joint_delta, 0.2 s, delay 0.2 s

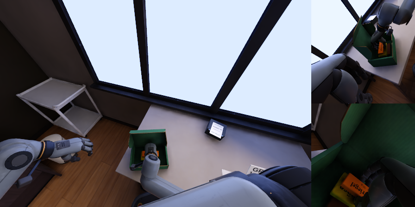R joints -16 13 -54 104 -43 -67 72, 367 -38 835, 5 -1 -100, 98 -20 5, 30, tips 17 25 123, 26 71 124, 6 71 124, -15 70 121. L joints -23 59 9 139 82 -71 -38, 369 267 1030, 0 1 -100, -40 92 1, 31, tips 16 -23 123, 26 -70 124, 6 -71 125, -15 -71 121. Torso joints 792. Base. Head -14 46. Camera 128 -20 1548, 67 -17 -72, -25 -97 0

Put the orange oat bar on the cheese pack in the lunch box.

R501501500491499507508485t501507499i500495499m500498499r500498499 L501500500499501499500500t500500500i500500500m500500500r500500500 B500500500
